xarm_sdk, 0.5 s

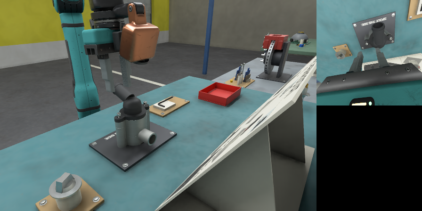R 540 -26 1018, 9 2 -100, -28 96 0, 38. Camera 958 -187 1165, -76 49 -42, 55 84 0
arm.set_servo_cartesian([540.4, -25.6, 1017.8, -179.9, 5.5, -164.0])
arm.set_gripper_position(295)

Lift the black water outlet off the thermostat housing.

arm.set_servo_cartesian([461.8, -10.6, 1032.7, -180.0, 28.9, -163.9])
arm.set_gripper_position(421)
